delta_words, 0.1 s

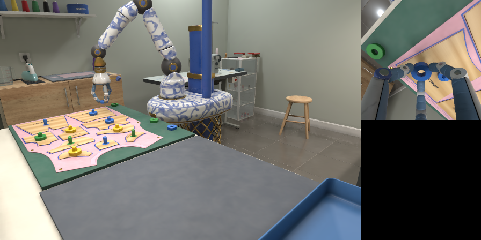R -423 308 1302, -2 100 1, -46 0 -89, 35, tips 0 -24 147, 23 13 146, -22 13 146. Base. Camera 386, -1 32 95, 100 3 0

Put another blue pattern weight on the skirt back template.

R left 37 near 38 ccw 4 close 15t500513495i484490493m517489492 B500500500
